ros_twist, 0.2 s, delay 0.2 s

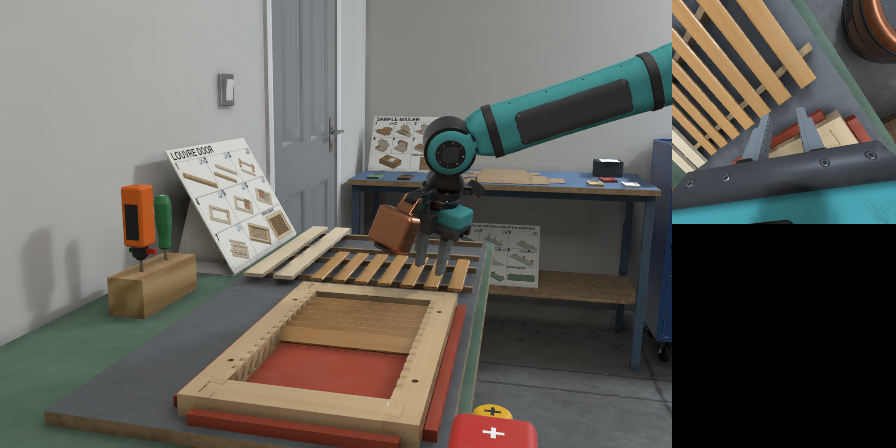R 581 -105 84, 9 -24 -97, -79 58 -22, 33. Camera 662 1038 387, 8 -98 -20, -100 -8 0

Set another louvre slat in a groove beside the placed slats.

twist: {linear: {x: -0.086, y: -0.147, z: -0.010}, angular: {x: 0.28, y: 0.19, z: 0.62}}
gripper: {position: 0.032}
